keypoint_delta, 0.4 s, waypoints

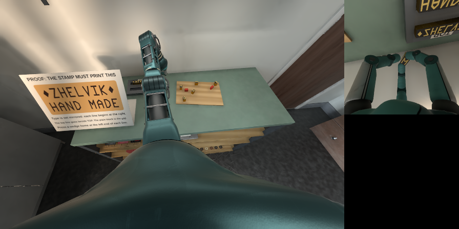R -89 518 632, -14 89 43, -82 -35 46, 17, tips 0 -12 148, 16 10 152, -17 10 152. Base. Camera 599, 0 86 51, 100 0 0

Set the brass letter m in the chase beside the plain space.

R468502495480481531524483529i487493494m512493494 B500500500
